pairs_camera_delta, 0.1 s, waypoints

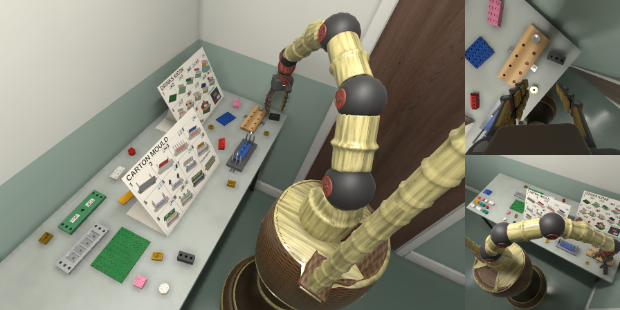R 214 -240 1378, -11 65 75, 97 -11 23, 65. Base. Camera 993, 11 -65 -75

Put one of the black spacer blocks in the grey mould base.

position x=+20 y=-13 z=+46 rotation rx=-1.0 ry=+8.4 rz=+9.8 | base forward=+0 left=+0 turn_left=+0.0
